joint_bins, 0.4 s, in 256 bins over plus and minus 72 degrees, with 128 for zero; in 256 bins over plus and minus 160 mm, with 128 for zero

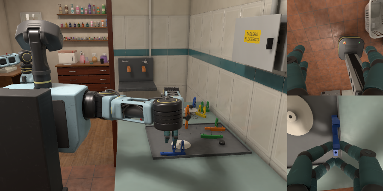R joints 81 128 -84 130 -87 88 -3, 219 -489 84, -5 -1 -100, -99 -10 5, 4, tips 18 -8 130, 19 12 131, -19 5 127, -19 -5 127. L joints 138 65 -118 113 113 -98 134, 407 283 225, 0 0 -100, 0 -100 0, 112, tips 19 66 131, 19 -66 131, -19 -66 131, -19 66 131. Torso joints 702. Base. Camera -737 -459 582, 95 9 -28, 10 -100 -1

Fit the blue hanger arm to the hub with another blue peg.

127 127 124 127 125 124 128 0 128 128 128 128 128 128 128 128 128 128 128 128 128 127 128 128 128 128 128 255 128 128 128 128 128 128 128 128 128 128 128 128 128 128 128 128
